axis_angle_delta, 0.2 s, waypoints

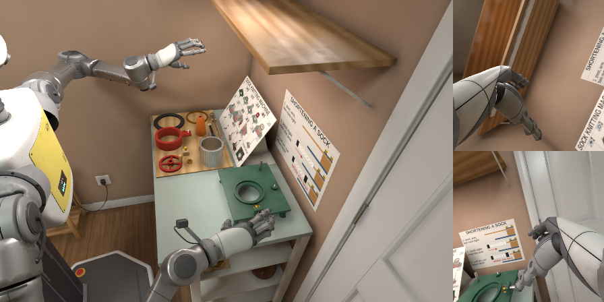R 583 -271 268, 61 64 -47, 79 -44 42, 104, tips 9 -10 133, 25 112 135, 6 113 135, -11 113 131. L 627 373 461, 92 25 -31, -40 46 -80, 104, tips 9 10 133, 25 -112 135, 7 -113 135, -11 -113 131. Base. Camera 345 -651 898, 30 69 -66, 93 -37 4

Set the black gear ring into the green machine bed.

right position: 0.0 0.0 0.0; rotation: -0.19 0.91 -0.37 0.1; thumb: 0.0 0.0 0.0; index: 0.0 0.0 0.0; middle: 0.0 0.0 0.0; ring: 0.0 0.0 0.0
left position: 0.0 1.0 -0.7; rotation: -0.99 0.01 -0.11 13.2
base: 0.0 0.0 0.0
